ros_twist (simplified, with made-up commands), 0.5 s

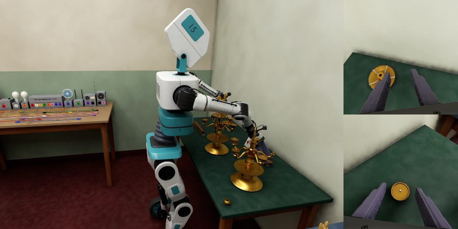R 631 -174 44, 39 -51 -77, -78 -62 1, 68. L 662 433 145, 65 28 -71, 40 -91 0, 48. Base. Camera -201 -1139 741, 18 92 -34, 98 -18 2

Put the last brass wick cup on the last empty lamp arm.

right_twist: {linear: {x: 0.004, y: -0.007, z: -0.021}, angular: {x: 0.00, y: -0.01, z: 0.00}}
right_gripper: {position: 0.068}
left_twist: {linear: {x: 0.000, y: 0.000, z: 0.000}, angular: {x: 0.00, y: 0.00, z: 0.00}}
left_gripper: {position: 0.048}
cmd_vel: {linear: {x: 0.000, y: 0.000}, angular: {z: 0.000}}
